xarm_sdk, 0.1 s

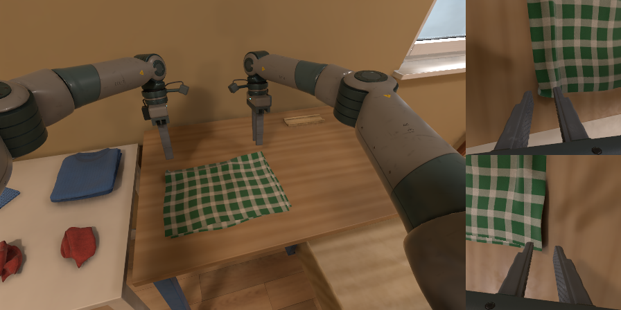R 727 -266 901, -25 1 -97, 97 -7 -25, 31. L 707 48 922, -25 -1 -97, -97 -8 25, 31. Base. Head -14 41. Camera 139 -22 1385, 72 -19 -66, -25 -97 0
right.set_servo_cartesian([727.3, -266.5, 901.3, -165.5, 0.6, 86.0])
right.set_gripper_position(209)
left.set_servo_cartesian([707.0, 48.3, 922.0, 165.8, 0.6, -85.7])
left.set_gripper_position(209)
base.move(0.0, 0.0, 0.0)
head.move(-14.4, 41.3)

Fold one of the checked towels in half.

right.set_servo_cartesian([725.1, -256.2, 920.1, -166.8, 1.7, 76.5])
left.set_servo_cartesian([679.6, 37.4, 936.2, 167.2, 1.6, -76.1])
base.move(-0.1, 0.2, 0.0)
head.move(-14.5, 41.3)
